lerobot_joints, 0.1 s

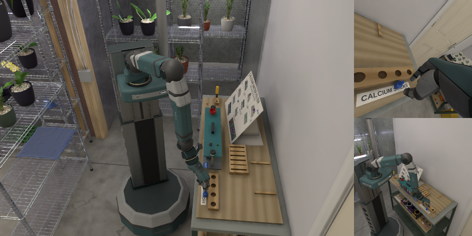R joints -18 67 106 -31 0, 556 176 89, 2 0 -100, 95 31 2, 13, tips 15 27 125, 15 67 126, 7 43 74. Torso joints 880. Base. Camera 1370 -168 1236, -75 21 -63, 29 96 -3
{"j1.pos": -17.9, "j2.pos": 66.9, "j3.pos": 105.9, "j4.pos": -31.1, "j5.pos": -0.2, "grip.pos": 14, "thumb_x.pos": 15.1, "thumb_y.pos": 26.7, "thumb_z.pos": 124.8, "index_x.pos": 15.1, "index_y.pos": 67.1, "index_z.pos": 125.5, "middle_x.pos": 6.6, "middle_y.pos": 43.2, "middle_z.pos": 74.0, "t1.pos": 880.0, "forward.pos": 0.0, "left.pos": 0.0, "turn_left.pos": 0.0}

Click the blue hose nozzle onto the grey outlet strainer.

{"j1.pos": -18.3, "j2.pos": 67.9, "j3.pos": 104.5, "j4.pos": -30.7, "j5.pos": 0.1, "grip.pos": 14, "thumb_x.pos": 15.2, "thumb_y.pos": 26.7, "thumb_z.pos": 124.9, "index_x.pos": 15.6, "index_y.pos": 67.2, "index_z.pos": 125.0, "middle_x.pos": 6.6, "middle_y.pos": 43.2, "middle_z.pos": 73.7, "t1.pos": 879.9, "forward.pos": 0.0, "left.pos": 0.0, "turn_left.pos": 0.0}
